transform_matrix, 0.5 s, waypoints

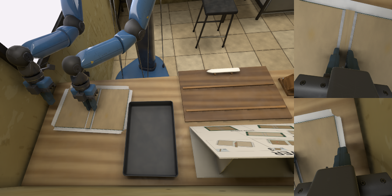R 666 -176 67, 33 7 -94, 23 -97 0, 0. L 627 -1 18, 33 8 -94, 23 -97 0, 19. Base. Camera 807 391 620, -43 -22 -88, -30 95 -9
right matrix: 0.915 0.231 0.330 0.666 0.219 -0.973 0.074 -0.176 0.338 0.005 -0.941 0.067; gripper: 0.000
left matrix: 0.917 0.226 0.329 0.627 0.213 -0.974 0.077 -0.001 0.338 -0.001 -0.941 0.018; gripper: 0.019
base: 0.000 0.000 0.000

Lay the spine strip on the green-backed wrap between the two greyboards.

left matrix: 0.918 0.220 0.329 0.627 0.207 -0.976 0.075 -0.001 0.337 -0.001 -0.941 0.018; gripper: 0.034
